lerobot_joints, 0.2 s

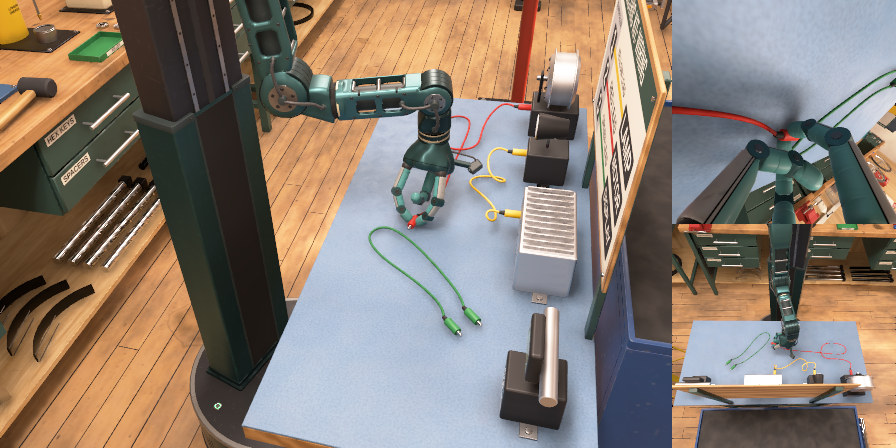R joints -27 0 94 5 -92 113, 353 63 10, 5 -57 -82, 6 -82 57, 21, tips 0 29 106, 12 7 151, -11 6 150. Torso joints 821. Base. Camera 772 -784 779, -45 63 -64, 84 54 -6
{"j1.pos": -27.4, "j2.pos": 0.2, "j3.pos": 94.2, "j4.pos": 4.5, "j5.pos": -92.4, "j6.pos": 113.2, "grip.pos": 14, "thumb_x.pos": 0.0, "thumb_y.pos": 29.5, "thumb_z.pos": 105.8, "index_x.pos": 12.3, "index_y.pos": 7.1, "index_z.pos": 150.6, "middle_x.pos": -11.2, "middle_y.pos": 6.5, "middle_z.pos": 149.7, "t1.pos": 821.0, "forward.pos": 0.0, "left.pos": 0.0, "turn_left.pos": 0.0}

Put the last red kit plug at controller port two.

{"j1.pos": -27.4, "j2.pos": 0.1, "j3.pos": 95.8, "j4.pos": 4.6, "j5.pos": -93.9, "j6.pos": 113.3, "grip.pos": 4, "thumb_x.pos": 0.0, "thumb_y.pos": 29.8, "thumb_z.pos": 106.1, "index_x.pos": -1.3, "index_y.pos": -0.4, "index_z.pos": 142.6, "middle_x.pos": 1.8, "middle_y.pos": -1.0, "middle_z.pos": 141.8, "t1.pos": 821.0, "forward.pos": 0.0, "left.pos": 0.0, "turn_left.pos": 0.0}
